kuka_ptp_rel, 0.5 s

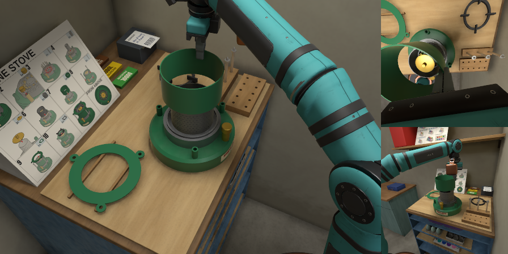R joints 48 5 75 0 100 136, 485 -472 287, 0 1 -100, -8 -100 -1, 0. Camera 366 248 827, 13 -64 -75, -98 -20 0

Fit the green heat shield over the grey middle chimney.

PTP_REL {A1 0.02, A2 -0.08, A3 0.79, A4 0.00, A5 -0.71, A6 -0.02}
GRIP(0.0)
